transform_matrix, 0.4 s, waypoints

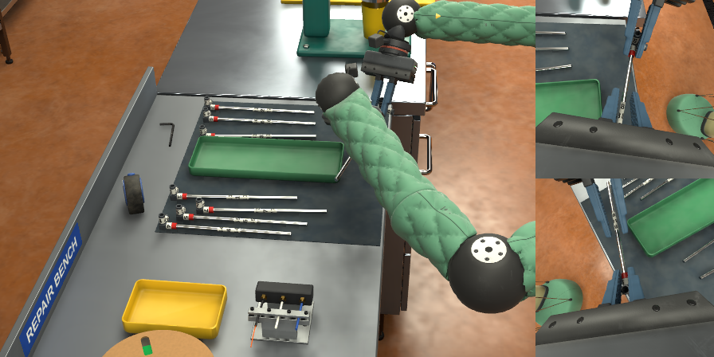R 857 427 978, -29 57 -77, 89 45 0, 13. L 814 510 978, 28 -57 -78, -89 -45 1, 21. Camera -308 1536 1990, 66 -46 -60, -60 -80 -5
right matrix: -0.348 0.891 -0.292 0.857 0.686 0.454 0.568 0.427 0.639 -0.003 -0.770 0.978; gripper: 0.013
left matrix: 0.357 -0.891 0.281 0.814 -0.689 -0.454 -0.565 0.510 0.631 0.008 -0.776 0.978; gripper: 0.021

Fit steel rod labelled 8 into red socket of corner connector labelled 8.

right matrix: -0.348 0.891 -0.292 0.857 0.685 0.454 0.569 0.428 0.640 -0.002 -0.769 0.978; gripper: 0.000
left matrix: 0.355 -0.891 0.282 0.813 -0.689 -0.453 -0.566 0.512 0.632 0.007 -0.775 0.973; gripper: 0.020
